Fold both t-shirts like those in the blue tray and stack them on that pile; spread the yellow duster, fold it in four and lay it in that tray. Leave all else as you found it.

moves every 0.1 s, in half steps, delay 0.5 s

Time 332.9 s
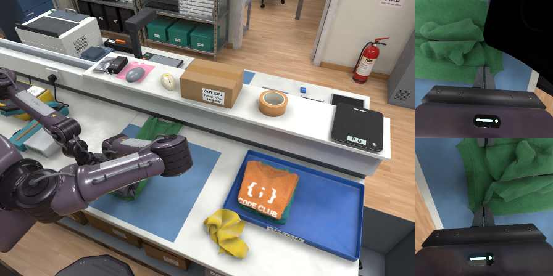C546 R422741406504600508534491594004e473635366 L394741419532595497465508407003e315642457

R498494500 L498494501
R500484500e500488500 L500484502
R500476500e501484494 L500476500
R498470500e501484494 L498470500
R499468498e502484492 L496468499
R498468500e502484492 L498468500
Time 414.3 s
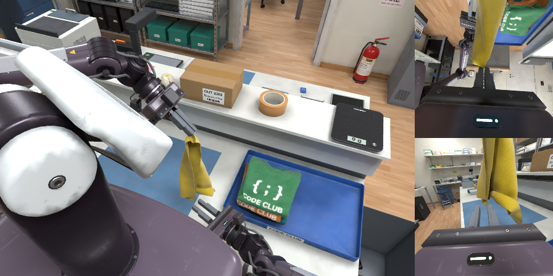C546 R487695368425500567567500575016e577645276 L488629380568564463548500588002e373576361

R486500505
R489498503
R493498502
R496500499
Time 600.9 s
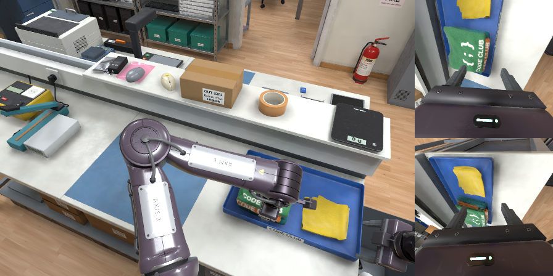C546 R604691336481585549463540416080e659615242 L543687362510591539463540416080e466601341

done
